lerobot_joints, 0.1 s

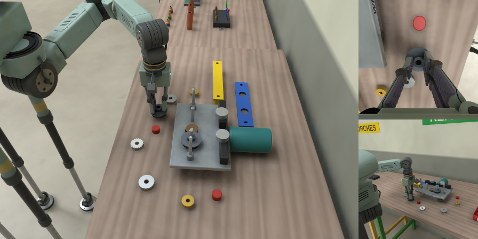R joints -71 101 74 128 72 95 31, 585 34 48, 0 0 -100, -100 0 0, 21. Torso joints 602. Base. Camera 708 -645 670, -6 70 -71, 100 7 -1
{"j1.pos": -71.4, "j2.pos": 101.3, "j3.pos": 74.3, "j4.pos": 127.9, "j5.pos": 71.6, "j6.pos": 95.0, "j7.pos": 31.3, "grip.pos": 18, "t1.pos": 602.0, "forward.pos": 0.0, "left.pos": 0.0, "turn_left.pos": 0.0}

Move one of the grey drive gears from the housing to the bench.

{"j1.pos": -71.6, "j2.pos": 100.8, "j3.pos": 75.3, "j4.pos": 128.3, "j5.pos": 72.6, "j6.pos": 94.5, "j7.pos": 31.2, "grip.pos": 16, "t1.pos": 602.2, "forward.pos": 0.0, "left.pos": 0.2, "turn_left.pos": 0.0}
